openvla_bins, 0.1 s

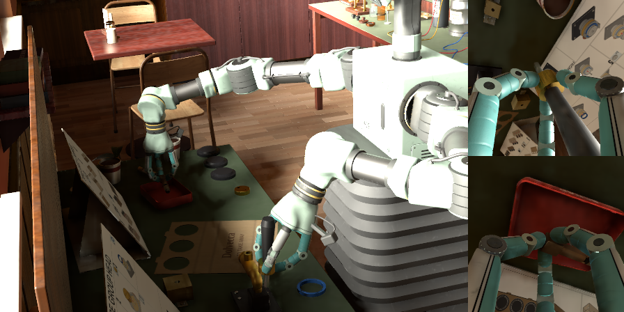R -220 63 2263, 7 92 37, 28 34 -90, 9, tips 0 -9 142, 14 6 145, -13 6 144. L 70 206 1431, -43 87 25, -27 14 -95, 26, tips 0 22 146, 15 -8 144, -21 -11 146. Base. Camera 952, -7 -92 -37

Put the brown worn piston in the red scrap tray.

129 135 131 128 128 128 40 128 128 128 128 128 128 128 128 128 128 128 128 128 128 128 20 128 128 128 128 128 128 128 128 128 128 128 128
